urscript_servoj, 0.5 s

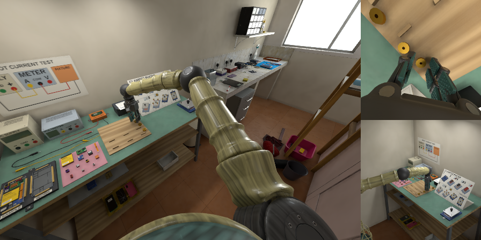R joints 105 20 53 64 118 69 -100, 952 -141 44, 0 0 -100, 72 70 0, 37. Torso joints 595. Base. Camera 124 -45 636, 67 -40 -62, -51 -86 0
servoj([1.8297, 0.3442, 0.9232, 1.1149, 2.0626, 1.2099, -1.7468])
rq_move(171)
set_torso([0.595])
set_base([0.000, 0.000, 0.0000])

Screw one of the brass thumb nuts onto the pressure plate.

servoj([1.8150, 0.3420, 0.9214, 1.1119, 2.0561, 1.1970, -1.7452])
set_base([0.000, 0.000, 0.0002])
